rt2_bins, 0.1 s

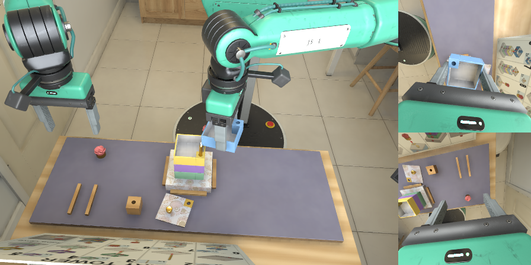R 658 -374 964, 1 0 -100, 3 -100 0, 84. L 635 -61 961, 3 8 -100, 97 -26 0, 68. Base. Camera 1078 -93 1432, -68 -4 -74, -9 100 3

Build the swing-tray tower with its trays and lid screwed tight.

0 128 128 128 128 128 128 61 124 119 129 130 127 90 101 128 128 128
